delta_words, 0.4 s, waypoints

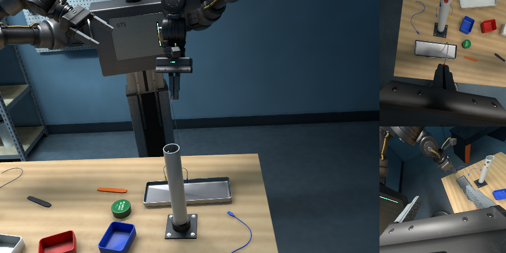R -308 294 1077, 81 57 -11, -21 11 -97, 110. L -88 475 970, -8 91 -40, -99 -3 12, 3. Camera 808, -4 52 85, 100 8 0

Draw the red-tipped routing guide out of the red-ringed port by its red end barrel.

R right 0 L left 35 down 38 near 34 tipnear 1 cw 14 tipright 4 close 3
